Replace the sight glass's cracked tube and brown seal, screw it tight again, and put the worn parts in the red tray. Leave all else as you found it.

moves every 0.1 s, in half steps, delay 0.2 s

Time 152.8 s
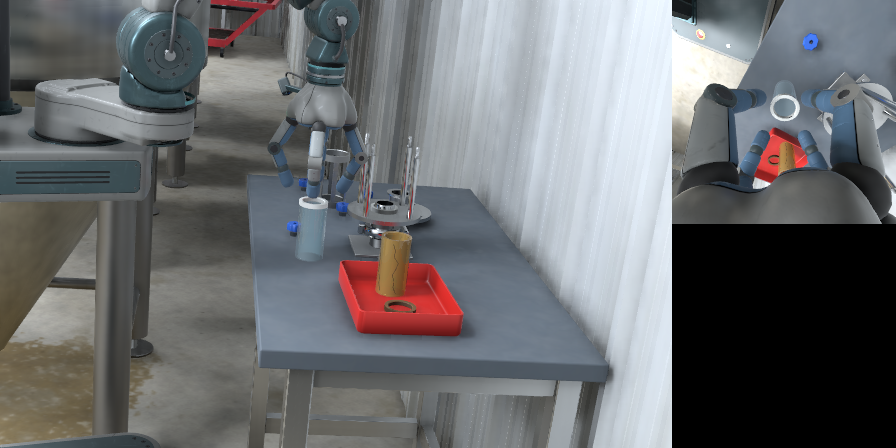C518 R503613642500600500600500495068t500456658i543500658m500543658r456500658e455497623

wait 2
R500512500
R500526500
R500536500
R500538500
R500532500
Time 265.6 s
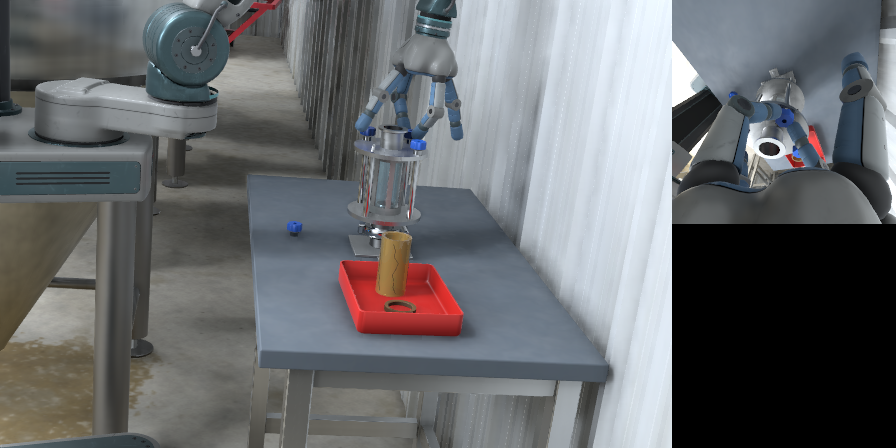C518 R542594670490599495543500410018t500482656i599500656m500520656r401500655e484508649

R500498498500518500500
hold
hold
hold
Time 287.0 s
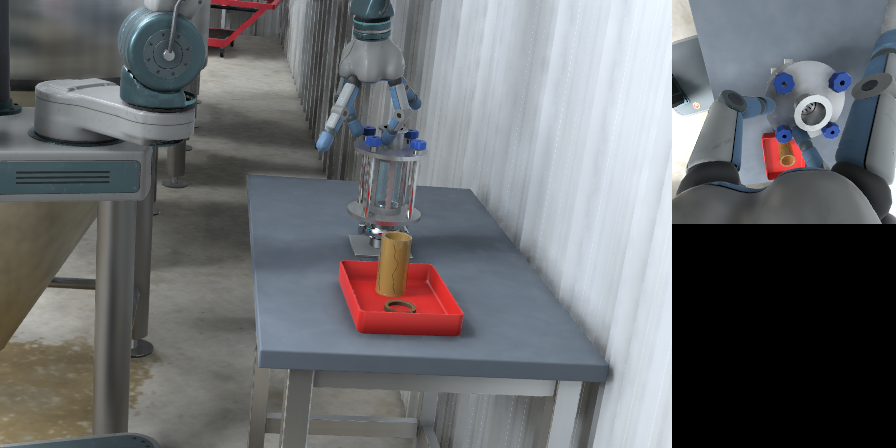C518 R524594656512598513578499437043t500471657i624500638m500534658r376500638e455497622

R500500454m500490498
R548500449m500490498
R560502478m500498499
R541502517m500501500
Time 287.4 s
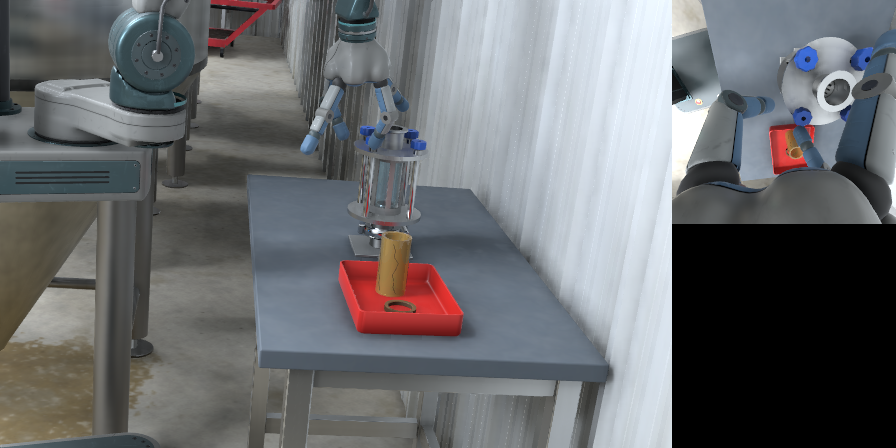C518 R521594646511599513578499437040t500470658i624500638m500529658r376500638e454497618

R531498538
R536500544
R500502548t500506498
R452500551t500505498
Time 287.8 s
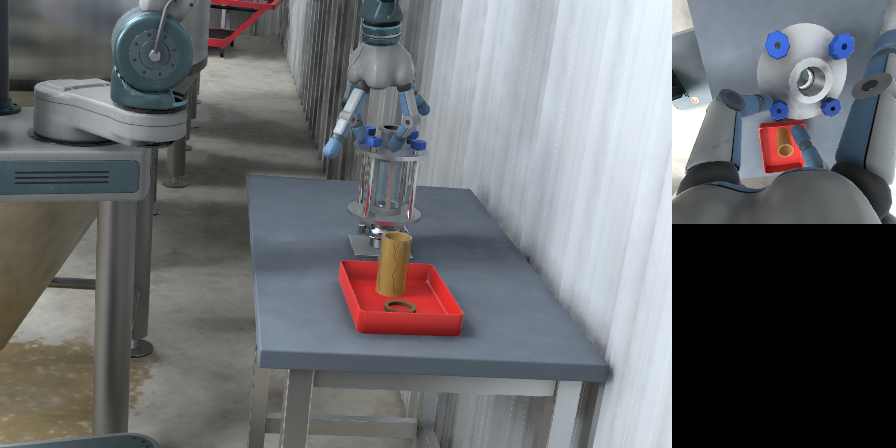C518 R530594648510599513578500437044t500466659i624500638m500529657r376500638e462499622

R440498522t500501499
R459498481
R466502458
R462502455t500499501m500493498
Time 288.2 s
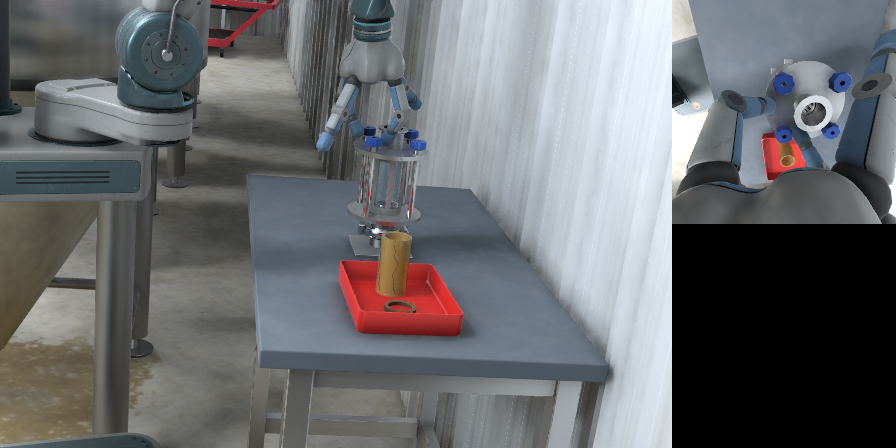C518 R523594656512598513578499437043t500471657i624500638m500534659r376500638e455497622

R500502452m500490497
R548500449m500490497
R560502478m500498499
R541500519
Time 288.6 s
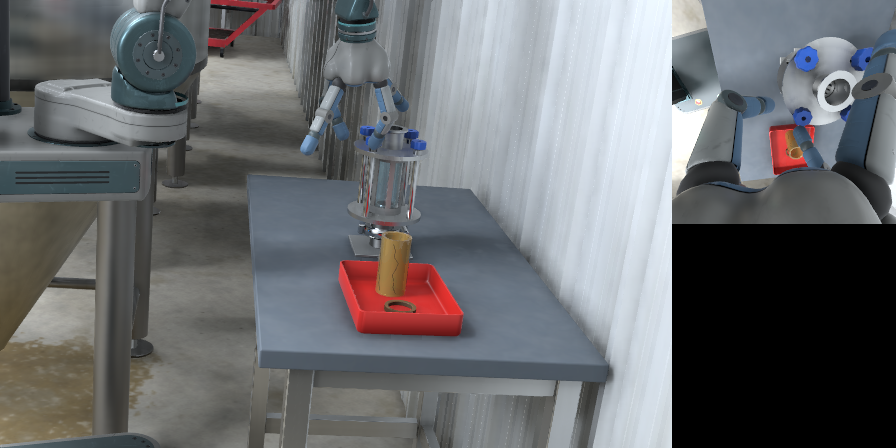C518 R521594646511599513578499437040t500470658i624500638m500529657r376500638e454497618

R532498540m500502501
R537500539500498498500t500504499
R518502526500486498500t500506498
R486500518500472498500t500506498
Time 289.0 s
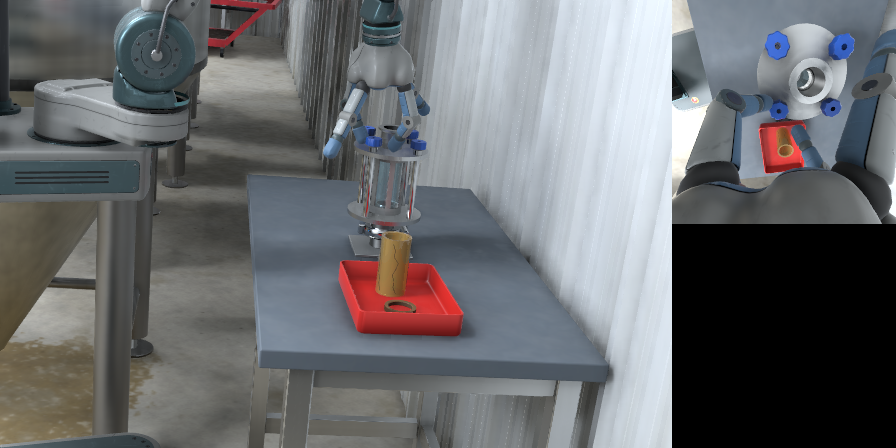C518 R529594648510599513578500438044t500466659i624500638m500529657r376500638e462499622

R469498508500462498500t500501499
R471498498500460500500t500499500
R482500488500460500500
R489500489500464500500
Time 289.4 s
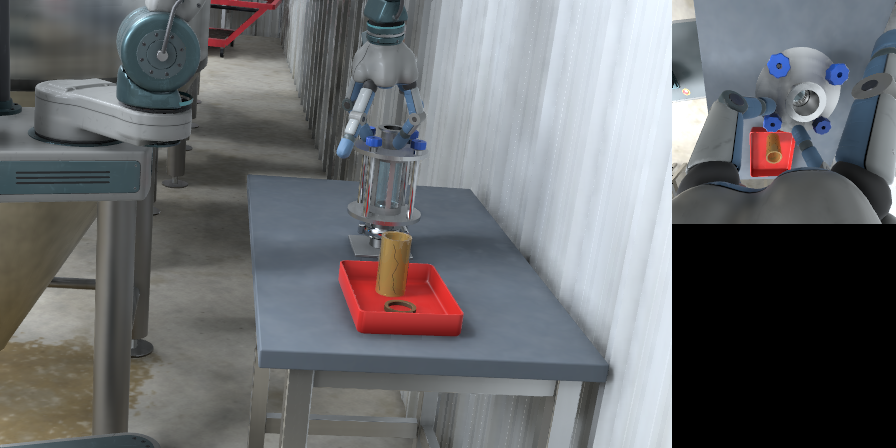C518 R527594651508599515589499455038t500472657i624500638m500529658r376500638e460499621

R495500495500476502500
R500500498
hold
hold
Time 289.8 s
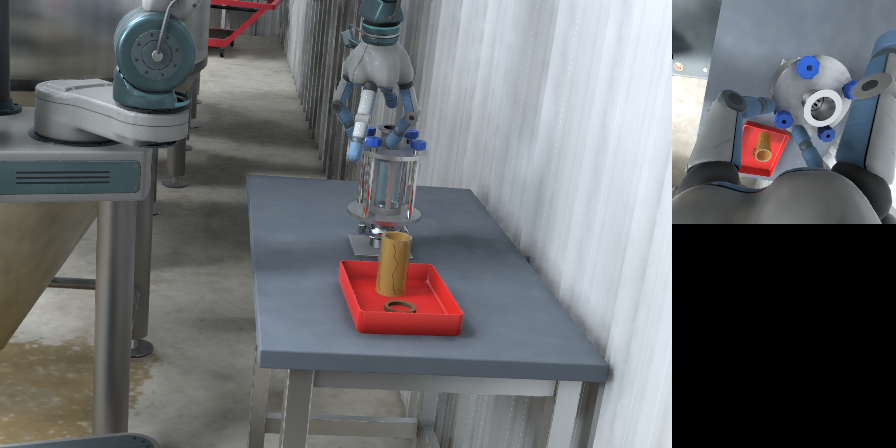C518 R525594650504599516597500475039t500471657i624500638m500529658r376500638e461499620

Rt500504501m500495500
hold
Rt500505500m500495500
Rt500506500m500495500
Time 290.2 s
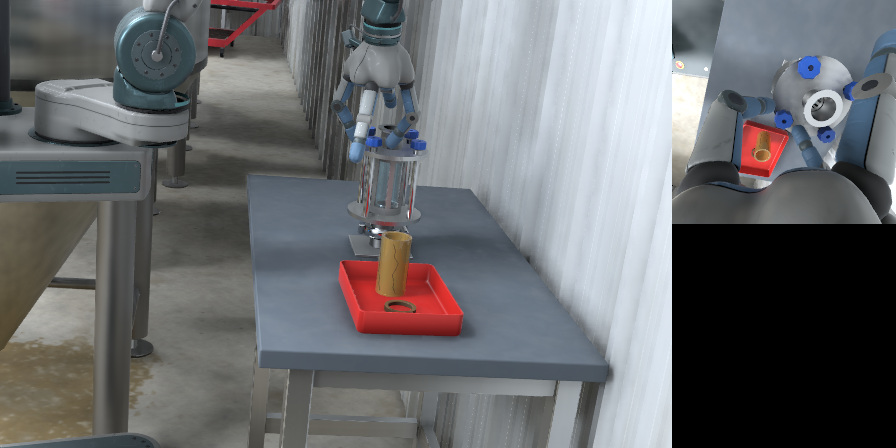C518 R525594650504599516597500475035t500473658i624500638m500527658r376500638e461499620

Rt500506500m500495500
Rt500506500m500494500
Rt500502499m500498499
Rt500511494i499500501m500483491r502500501
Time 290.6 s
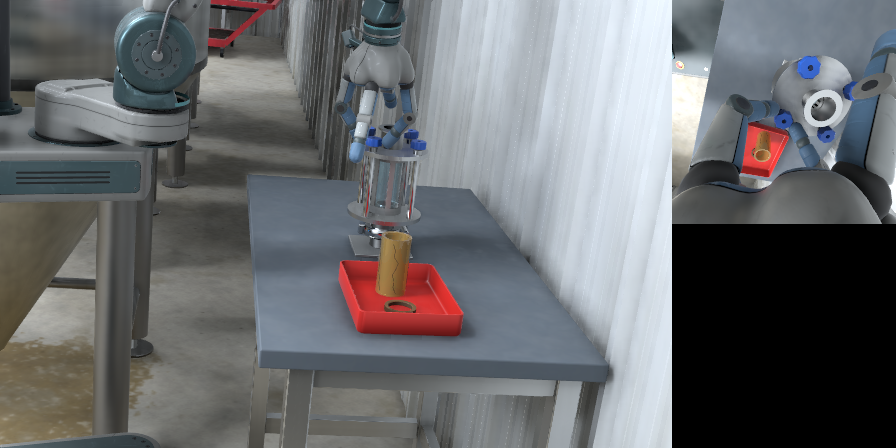C518 R525594650504599516597500475024t500479658i624500638m500522658r376500638e461499620

Rt500521487i496500504m500468479r505500504
Rt500528482i493500506m500458469r507500506
R500500498500504500500i493500506r507500505
R500498498500516500500t500526483i493500505m500460470r507500505
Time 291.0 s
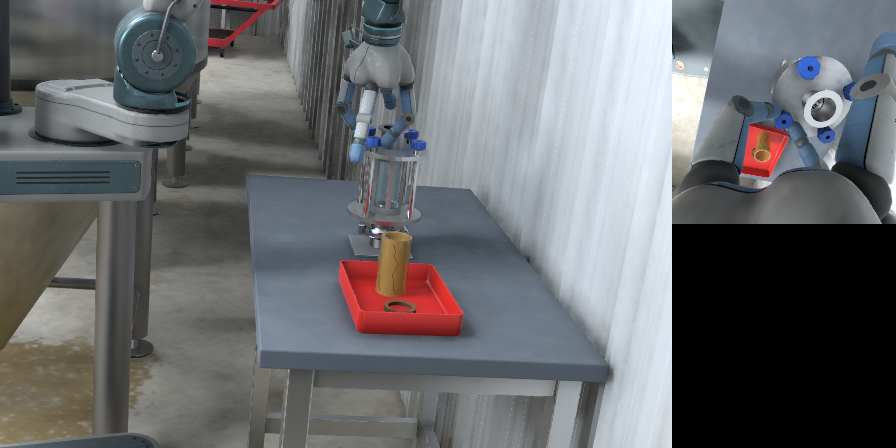C518 R525594650504599516597500475019t500482656i620500642m500520657r380500642e461499620

R498498498500532500500i493500505r507500505
R498498498500540500500i493500505r507500505e485498494
R498498498500542500500i493500505r507500505
R498498498500542500500t500525484i493500505r507500504
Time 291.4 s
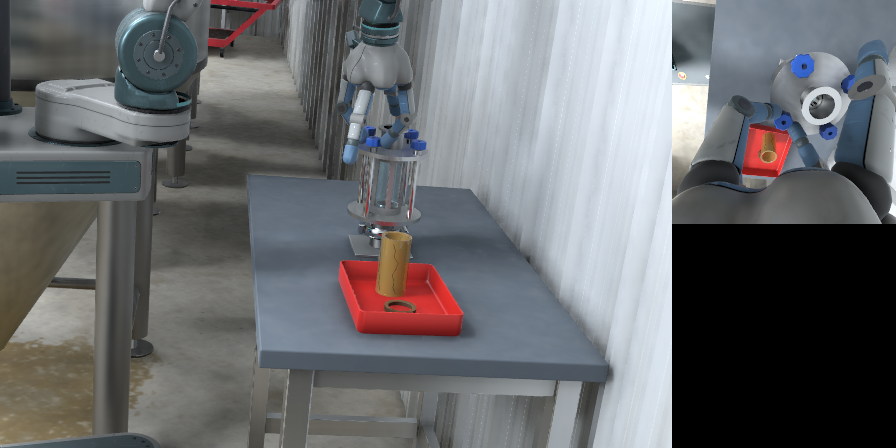C518 R525594650507599515591500458019t500482656i612500648m500520657r389500648e459498620

R498498498500542500500r507500504
R496498497500540500500i499500501r508500504
R496498497500540500500i503500498
R496498497500542500500r506500503
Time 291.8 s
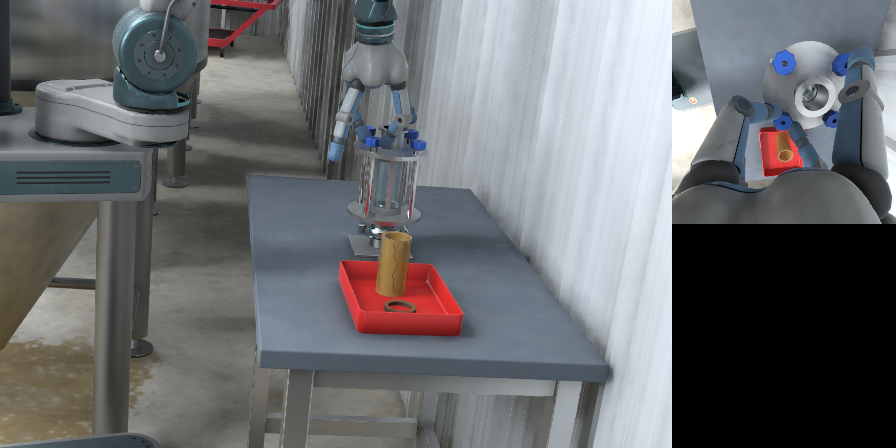C518 R526594650512599513575499434018t500483656i606500652m500520657r397500653e457498621

R494498497500542502500
R494498497500532502500
R494498497500522502500
R494498497500516500500
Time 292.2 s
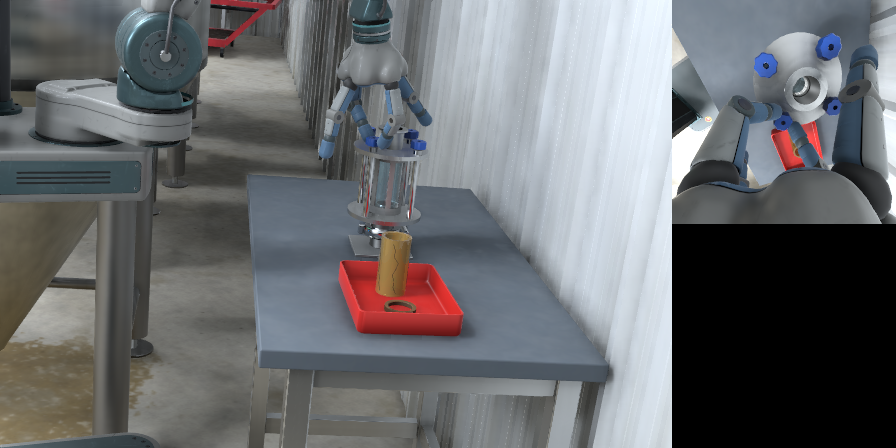C518 R526594650515598509556500417018t500483656i609500651m500520657r402500656e456497622

R494498497500516500500
R494498497500516502500
R494498499500516502500
R494498499498516502500t500524485m500459469
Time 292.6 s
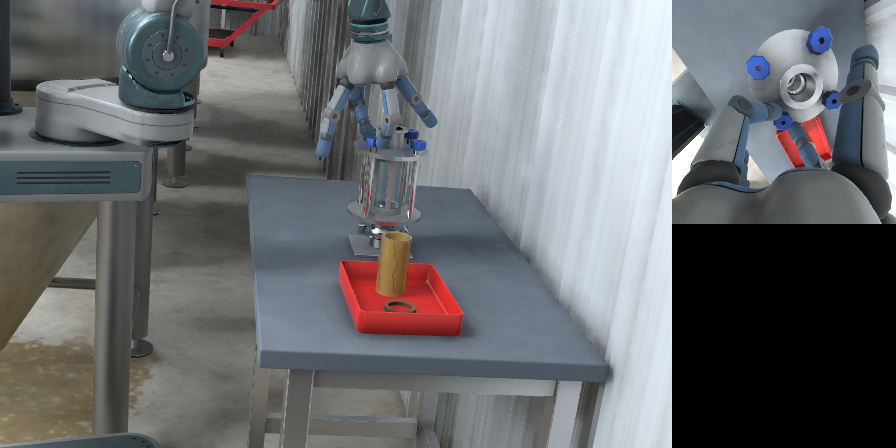C518 R526594650516598508547500412018t500483656i609500651m500520657r403500656e455497622

R494498499498516502500
R494498499500516502500
R494498499500514500500
R494498499500514500500
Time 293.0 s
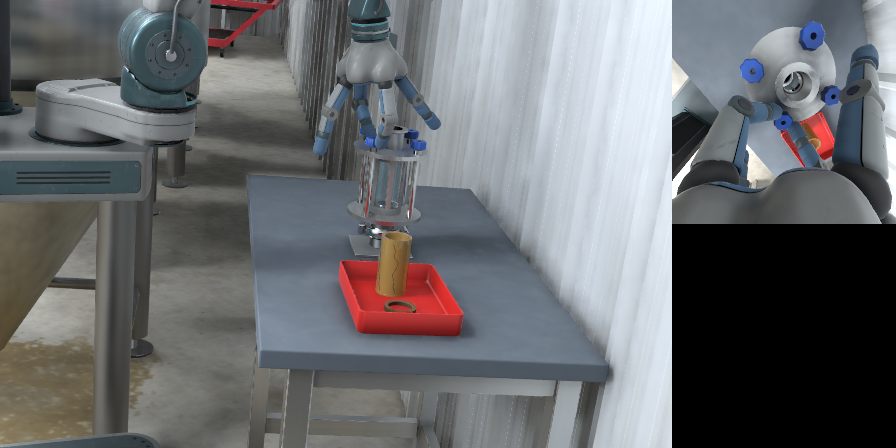C518 R526594650516599506538500408018t500483656i609500651m500520657r403500656e455497623

R494498499500516500500
hold
hold
R496498499500502502500
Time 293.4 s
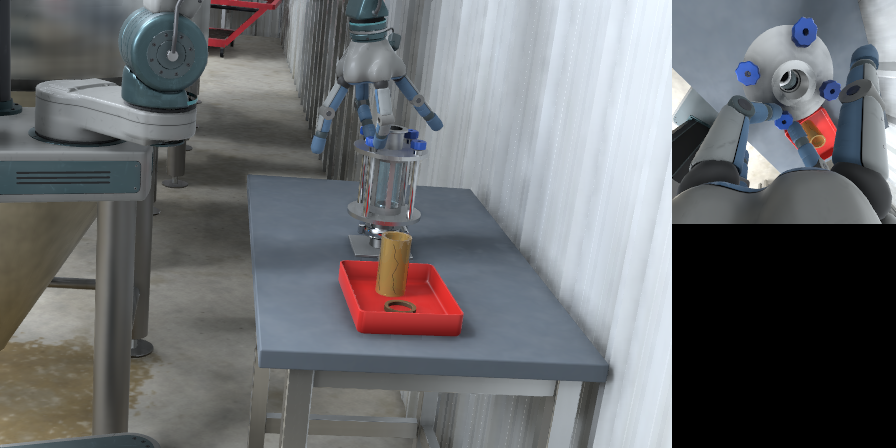C518 R526594650517598505530499405018t500483656i609500651m500520657r403500656e455497624

hold
hold
R498500500500500500500
hold
hold
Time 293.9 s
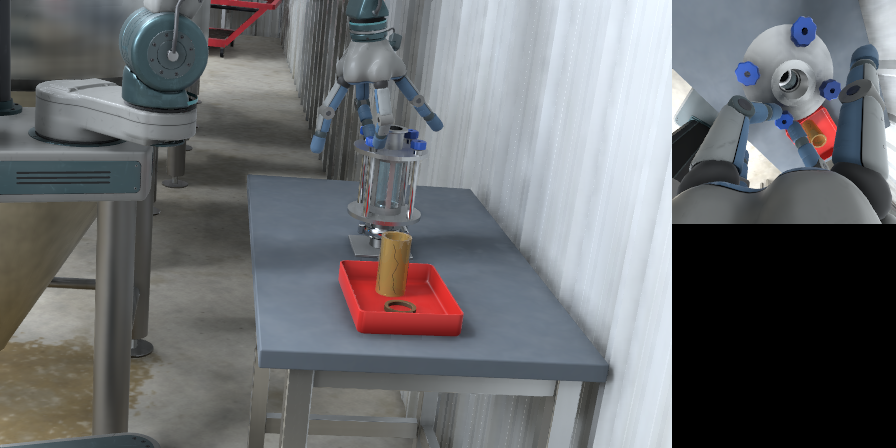C518 R526594650517599505530500405018t500483656i609500651m500520657r403500656e455497624

hold
R500500500500500500500
Rt500523486m500459468
hold
hold
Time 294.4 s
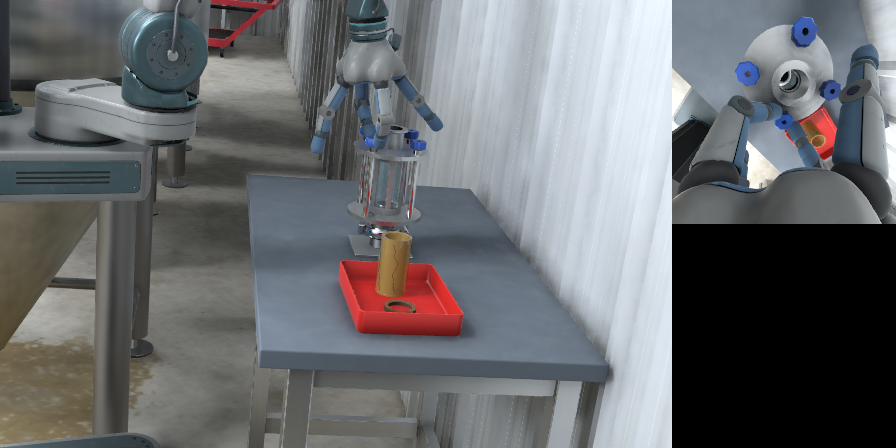C518 R526594650517598505531499405018t500483656i609500651m500520657r403500656e455497624

Rt500517491m500469480
Rt500505498m500490496
Rt500499500m500501500
Rt500497500m500503500
Rt500495500i501500499m500505500r498500499
Rt500490500i508500494m500508499r487500493
Rt500492501i507500495m500506500r482500490
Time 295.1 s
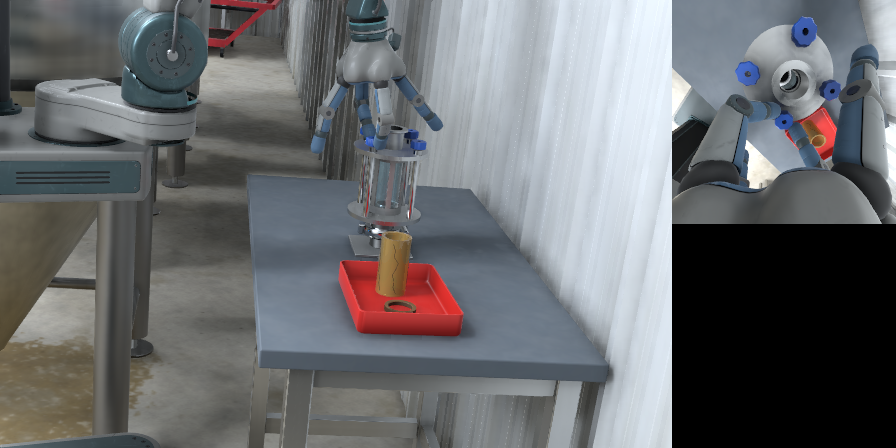C518 R526594650517598505531499405025t500479656i609500650m500524657r403500656e455497624

Ri506500495r485500491
R500500500500498500500i506500495r486500490
R498498498500486500500i506500495r490500491
R496498499500470500500i506500494
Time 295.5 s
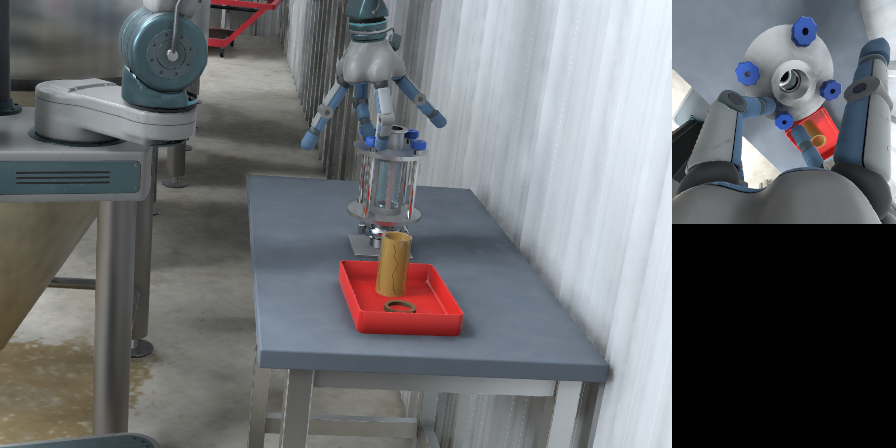C518 R526594650517598505531499405039t500471657i617500644m500529657r384500645e455497624

R498498498500462500500i505500495r496500496
R500500500500460502500
R502500500500460502500
R500500500500460500500
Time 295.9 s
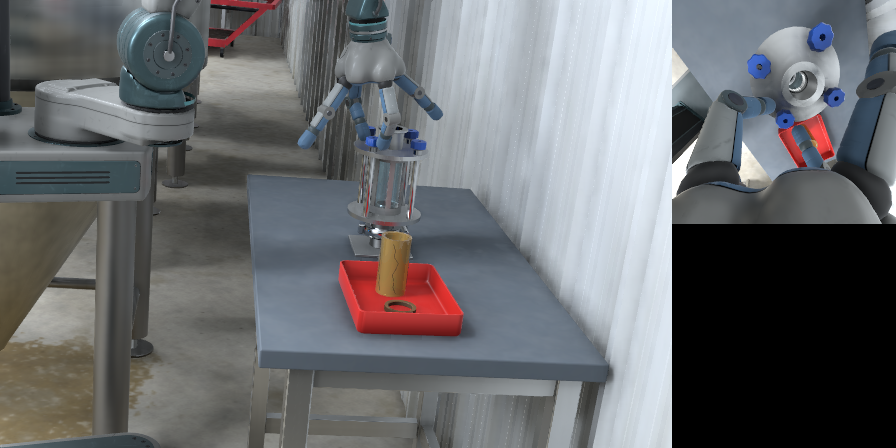C518 R525594650515599509553499415039t500471657i623500639m500529657r377500639e455497622

R500500498500460500500
R500500498500460500500
R502500498500460500500
R502500500500462500500
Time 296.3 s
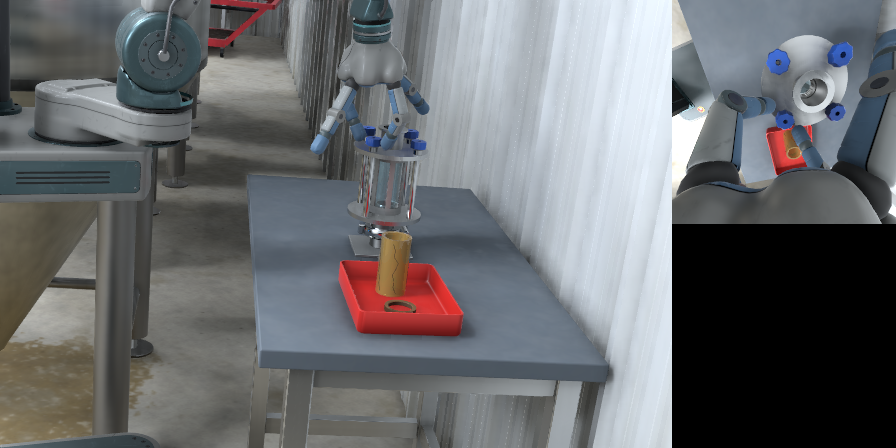C518 R525594650511599512576499435039t500471657i624500638m500529657r376500639e457498621

R500500500500462500500
R502500500500460500500
R500500500500460502500
R500500500500464502500
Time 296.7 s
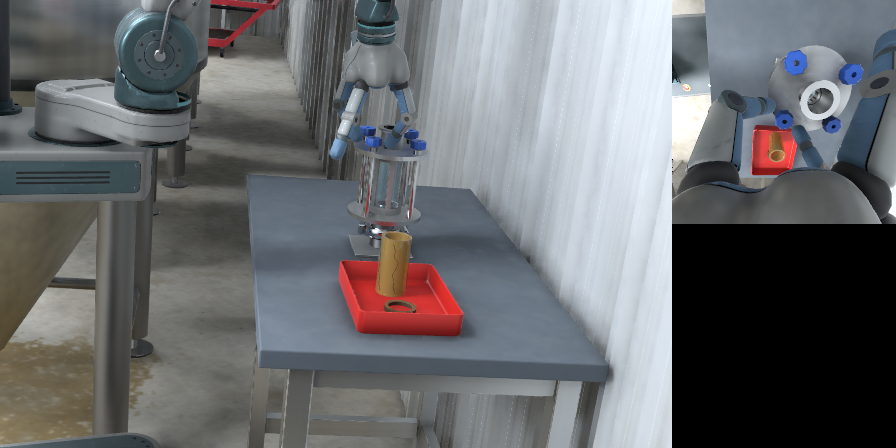C518 R525594650508599515591499459039t500471657i624500638m500529657r376500639e459498620

R500500500500478500500
hold
hold
Rm500499500
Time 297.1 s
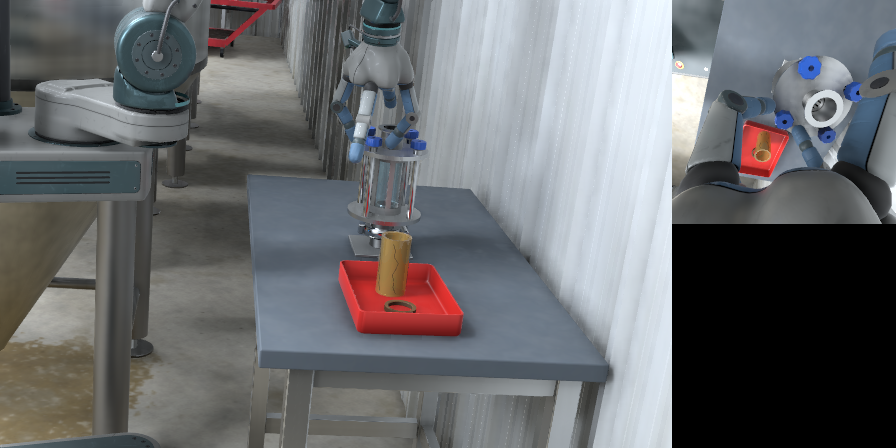C518 R525594650504599516597500475039t500471657i624500638m500529657r376500639e460499620

Rt500504500m500496500
hold
Rt500504500m500496500
Rt500504500m500495500
Rt500504500
Rt500504500m500495500
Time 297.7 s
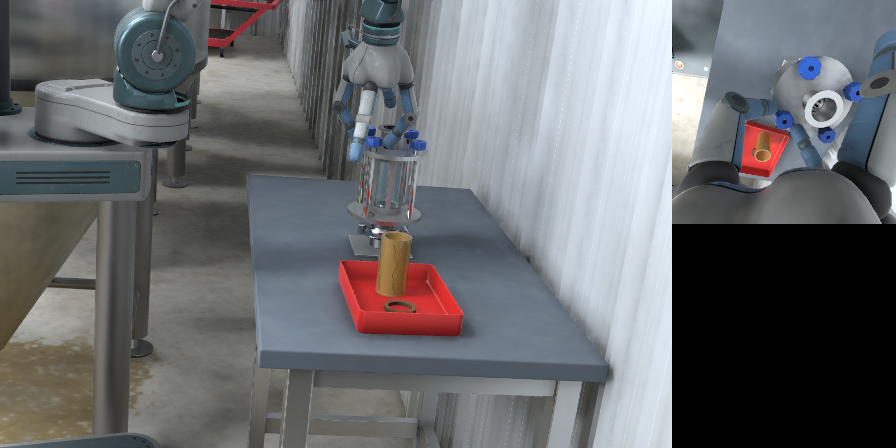C518 R525594650504599516597500475030t500476657i624500638m500525657r376500639e460499620

Rt500504501m500501500
R500500500t500504501m500501500
Rt500500499m500497499
Rt500510494i499500502m500478490r502500501
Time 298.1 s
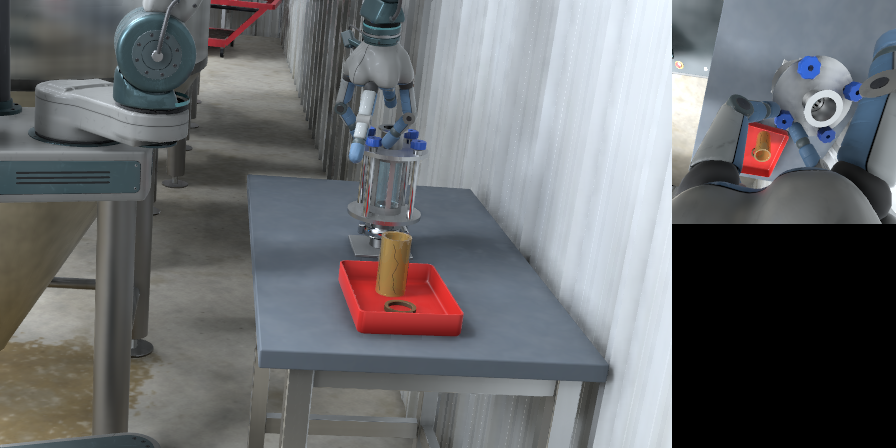C518 R525594650504599516597500475024t500480658i624500638m500524658r376500639e460499620

Rt500518488i496500504m500467481r505500505
Rt500515492i493500506m500475486r507500506
R498498500500510500500t500516492i493500506m500474485r507500505
R498498500500526500500t500518490i493500505m500470482r507500505
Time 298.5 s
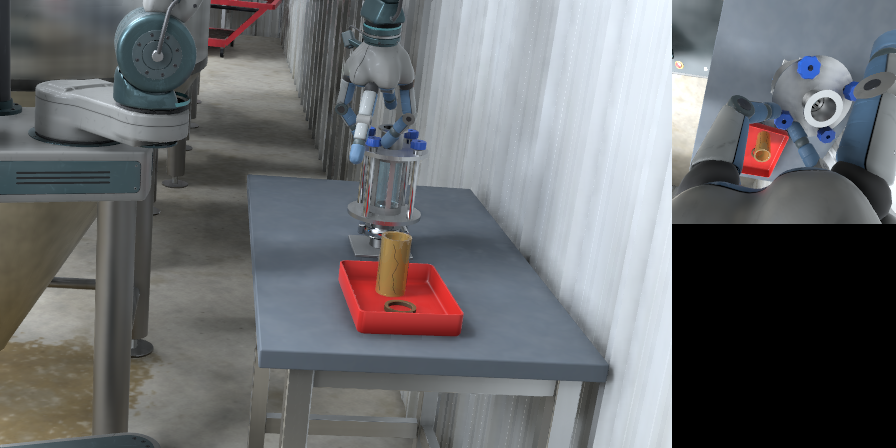C518 R525594650505599516597500475020t500482656i620500641m500521657r381500642e460499620

R498498500500536500500t500521488i493500505m500466478r507500505
R498498500500540500500t500523486i493500505m500463474r507500505
R498498500500540500500t500524485i493500505m500461472r507500505
R498498500500540500500i493500505m500460471r507500504
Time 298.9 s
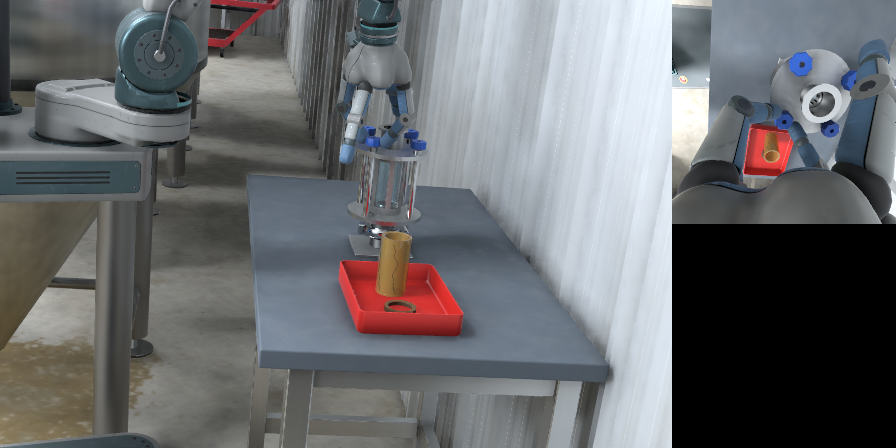C518 R525594650508599515589500454018t500483656i612500648m500520657r389500649e458498621

R498498500500534500500t500524485i493500504r507500504
R498498500500526500500i494500503r506500503
R498498500500518500500r506500503
R500500500500498500500i496500502m500460470r505500502
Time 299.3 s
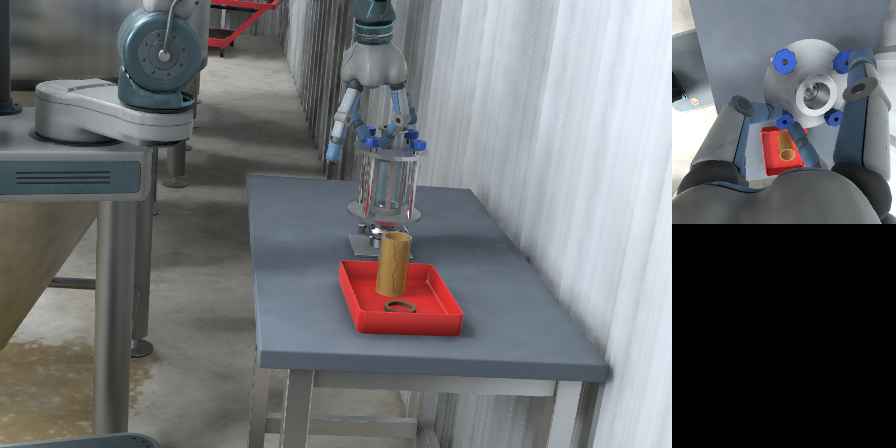C518 R525594650511599512576499435018t500483655i604500653m500520657r397500653e457497622

Ri495500502r504500502
hold
hold
hold
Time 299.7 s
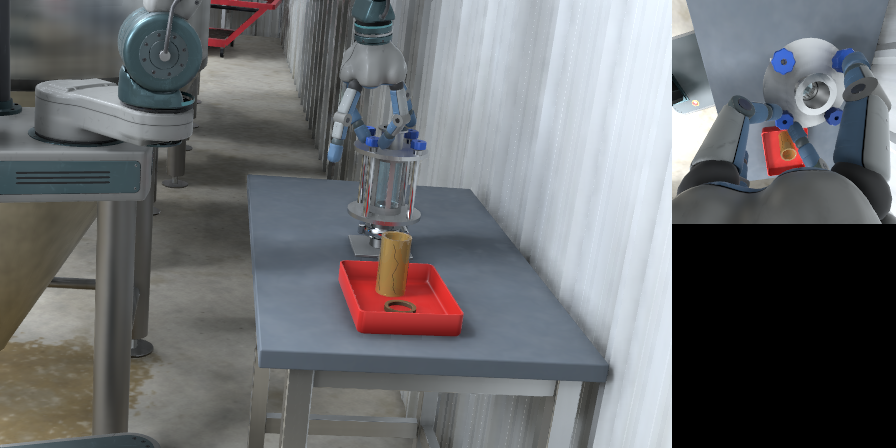C518 R525594650511599512577499436018t500483655i597500656m500520657r403500656e457497622

Rt500518490m500468480
Rt500506497m500488495
Rt500499500m500501500
Rt500497500m500503500
R500500500500500500500t500495500m500505500
Rt500488501i512500494m500510500r487500493
Ri515500492m500508500r485500491
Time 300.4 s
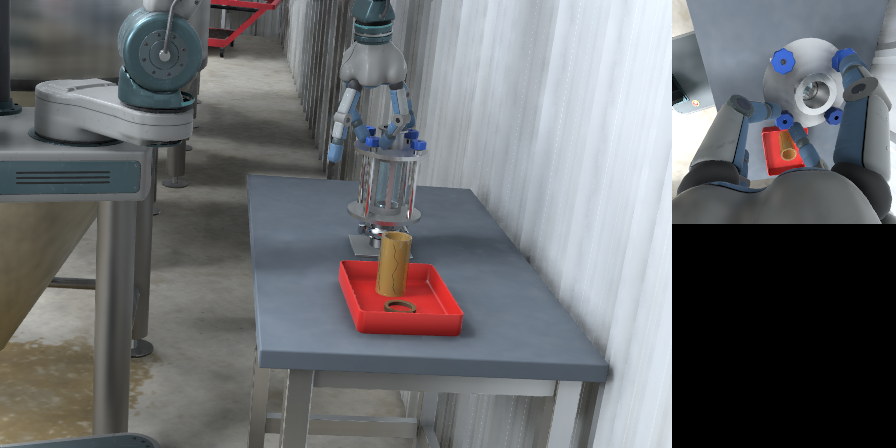C518 R525594650511599512577499436024t500480656i597500656m500523657r403500656e457497622

Rt500493501i518500489m500505500r485500491
Ri515500489r486500490
Ri512500491r488500491
R500498500498500502500i508500494r491500493
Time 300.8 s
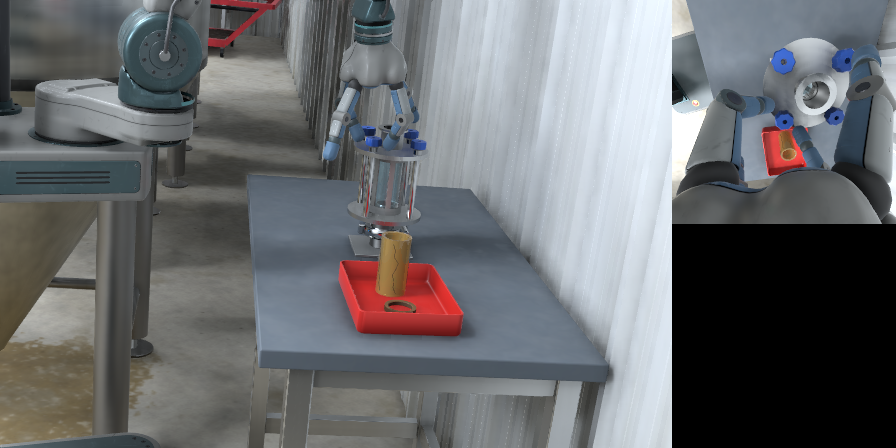C518 R525594650511599512577499436043t500469657i614500647m500531658r388500647e457497622

R500484500493500507500
R500470502487500512500i502500498r497500497
R500456500484500514500
R497450494484500514500r499500499
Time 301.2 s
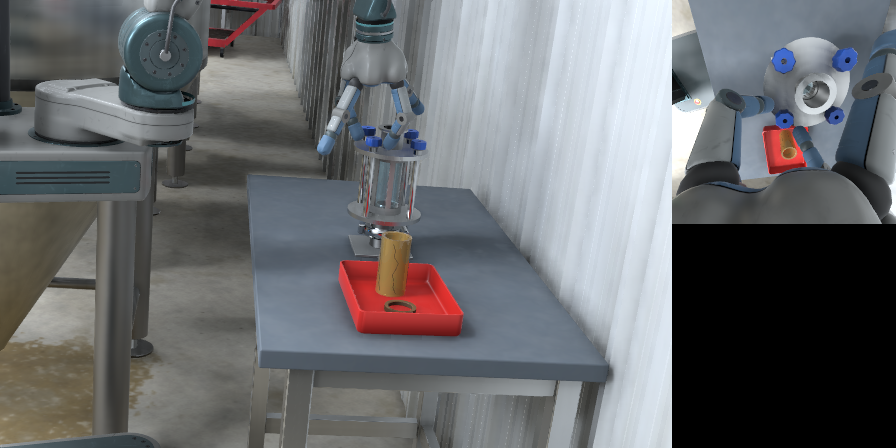C518 R525592650508599509577500436043t500469657i623500639m500532658r377500639e458497623

R485448476489500509500
R472452453
R459460431
R453468417
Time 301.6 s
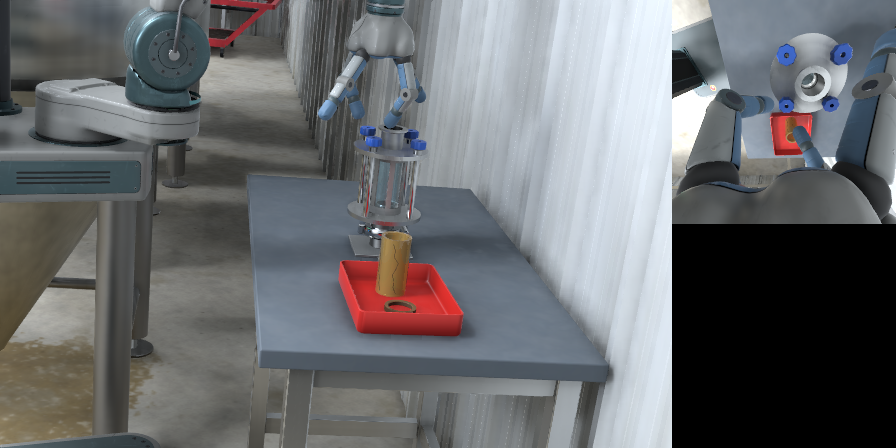C518 R523582647501600500577500436043t500469657i624500638m500532658r376500638e455497623

R448476412
R448482412
R451490420
R459496433
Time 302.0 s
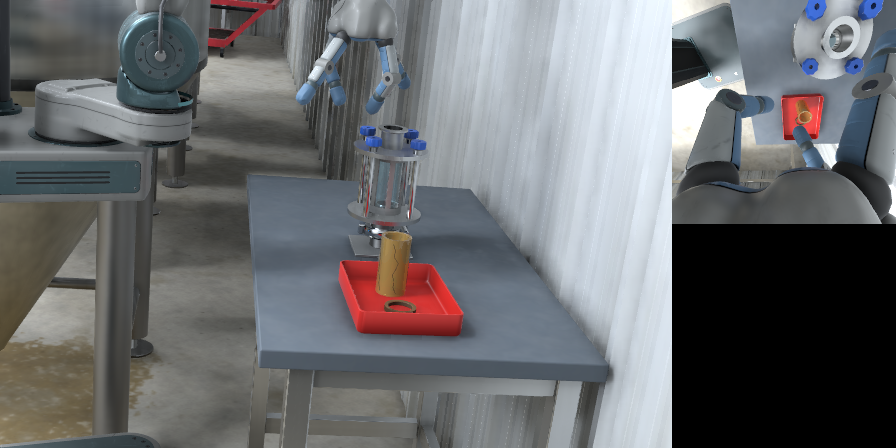C518 R513576629501600501577500436043t500469657i624500638m500532658r376500638e441496615

R469502450
R479506464
R489506481
hold
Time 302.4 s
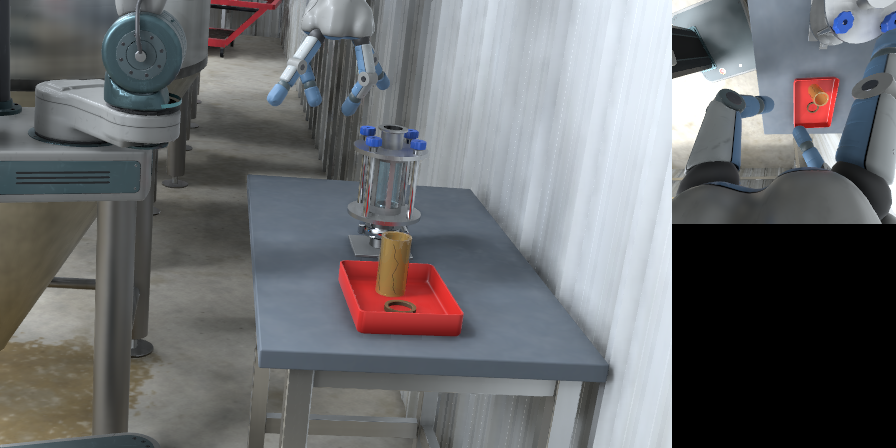C518 R505575616501600501577500436043t500469657i624500638m500532658r376500638e434496612

R500500500
hold
hold
hold
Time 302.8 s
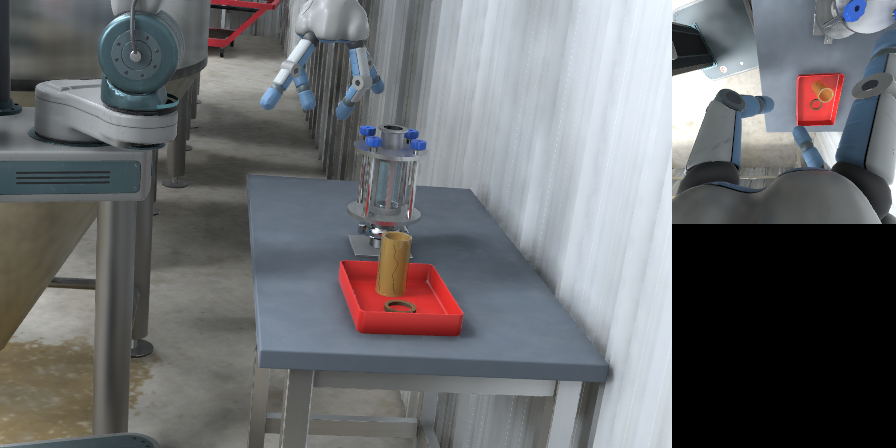C518 R504576615500600500577500436043t500469657i624500638m500532658r376500638e433496612

hold
hold
hold
hold
